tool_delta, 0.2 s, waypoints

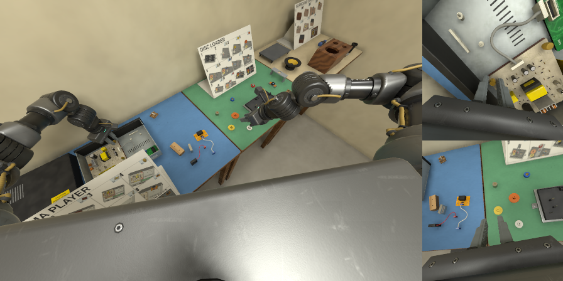R 157 525 406, -40 82 41, 71 0 70, 22. L -519 660 358, 0 100 0, -21 0 -98, 19. Base. Camera 700, 0 88 48, 100 0 0

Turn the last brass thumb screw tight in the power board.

R500500500 L500500500500500500481
